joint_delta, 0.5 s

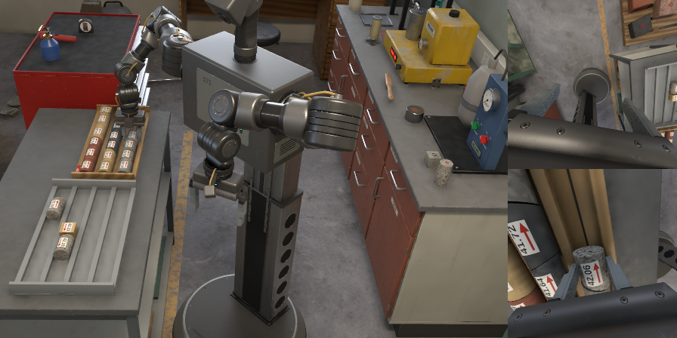R joints 97 125 -144 105 -43 -15 20, 30 -617 857, 0 0 -100, -71 70 0, 47. L joints 134 39 -111 135 -71 29 -155, 383 247 1242, 0 0 -100, 34 -94 0, 110. Torso joints 876. Base. Camera 1066 949 2128, -60 -52 -61, -69 73 5

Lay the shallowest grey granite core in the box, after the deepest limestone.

R501497497498501501501512 L500499500498500500499500
